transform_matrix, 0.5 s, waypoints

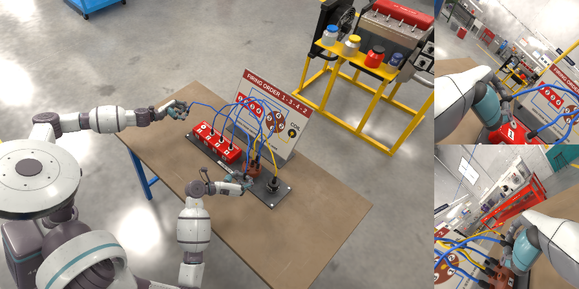R 778 -155 154, 95 14 -28, 15 -99 1, 1, tips 25 42 133, 30 71 135, 9 56 78. L 835 344 141, 57 -77 -29, -80 -60 0, 1, tips 24 -42 133, 27 -71 135, 9 -56 78. Base. Camera 173 -640 1369, 41 46 -79, 75 -66 0
right matrix: 0.276 0.148 0.950 0.778 0.051 -0.989 0.139 -0.155 0.960 0.010 -0.280 0.154; gripper: 0.001; thumb: 0.025 0.042 0.133; index: 0.030 0.071 0.135; middle: 0.009 0.056 0.078
left matrix: 0.172 -0.801 0.573 0.835 -0.238 -0.598 -0.765 0.344 0.956 -0.005 -0.293 0.141; gripper: 0.001; thumb: 0.024 -0.042 0.133; index: 0.027 -0.071 0.135; middle: 0.009 -0.056 0.078
base: 0.000 0.000 0.000

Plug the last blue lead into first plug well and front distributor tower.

right matrix: 0.256 0.131 0.958 0.839 0.035 -0.991 0.126 -0.165 0.966 0.001 -0.259 0.142; thumb: 0.029 0.058 0.126; index: 0.030 0.055 0.127
left matrix: 0.160 -0.794 0.586 0.904 -0.213 -0.608 -0.765 0.314 0.964 -0.002 -0.266 0.129; gripper: 0.000; thumb: 0.028 -0.057 0.126; index: 0.030 -0.057 0.127
